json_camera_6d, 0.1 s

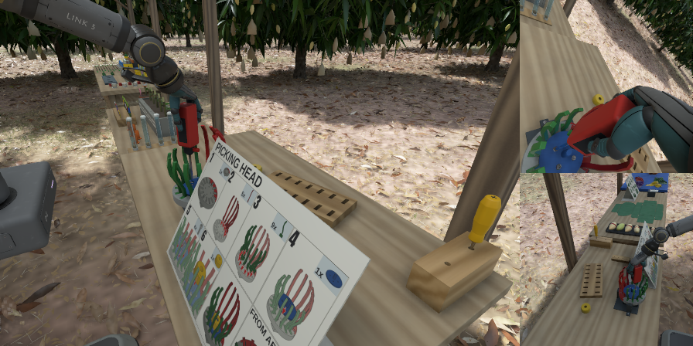R -187 -125 720, -3 88 47, 49 -40 78, 36, tips 10 14 104, 20 62 105, 4 63 105. Base. Camera 479, 0 -89 -46
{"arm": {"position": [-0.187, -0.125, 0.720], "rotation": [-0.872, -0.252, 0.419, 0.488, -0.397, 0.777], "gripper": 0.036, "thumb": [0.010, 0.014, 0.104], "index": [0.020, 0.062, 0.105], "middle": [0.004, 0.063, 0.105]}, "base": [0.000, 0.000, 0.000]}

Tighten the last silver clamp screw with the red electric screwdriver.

{"arm": {"position": [-0.188, -0.119, 0.722], "rotation": [-0.872, -0.252, 0.419, 0.488, -0.398, 0.777], "gripper": 0.020, "thumb": [0.015, 0.053, 0.089], "index": [0.018, 0.042, 0.099], "middle": [0.004, 0.042, 0.097]}, "base": [0.000, 0.000, 0.000]}
